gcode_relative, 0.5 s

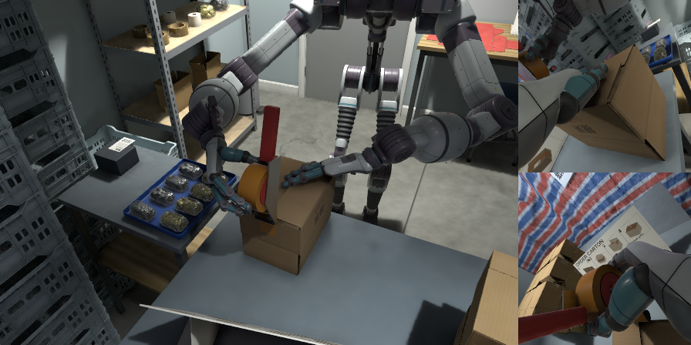R 1011 -206 323, 14 96 -25, 94 -21 -28, 100, tips 20 0 153, 29 121 155, 5 118 155. L 803 -74 139, 19 -29 -94, -33 88 -33, 35, tips 73 -128 92, 38 -177 119, 7 -190 126. Base. Camera 1673 34 913, -74 -26 -62, -29 96 -5

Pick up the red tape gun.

T1 G91 G1 X-57.5 Y12.1 Z4.9 A-4.6 B-20.8 C1.2 S85.0
T1 M100 (thumb) 1.7 -0.2 0.1
T1 M100 (middle) -0.4 1.4 0.8
T2 G91 G1 X0.0 Y0.0 Z0.0 A0.0 B0.0 C0.0 S32.2
T2 M100 (middle) 0.0 0.1 0.1
